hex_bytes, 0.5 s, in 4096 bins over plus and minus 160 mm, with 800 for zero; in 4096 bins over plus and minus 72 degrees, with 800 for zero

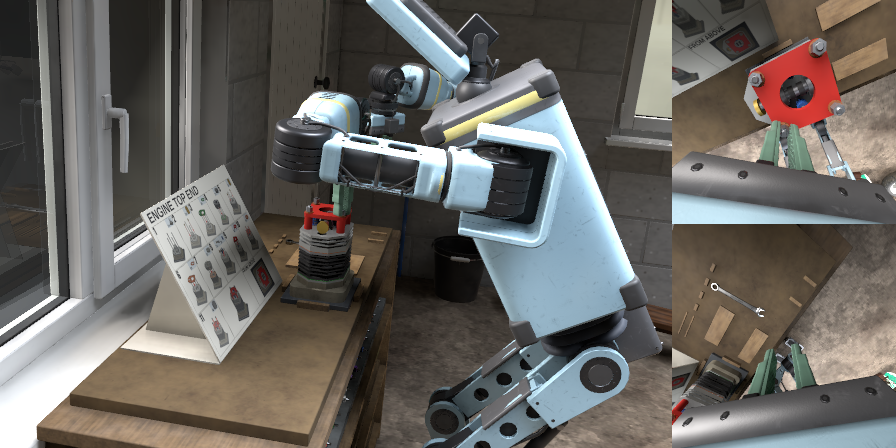R 141 394 1870, 1 100 1, 80 -1 61, 22. L 43 433 1518, 0 100 -1, 76 0 65, 12. Base. Camera 665, 2 29 96, 100 -7 0

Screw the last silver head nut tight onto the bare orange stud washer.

800800800800800800CCA7FE80680280280DEABFFF800800800
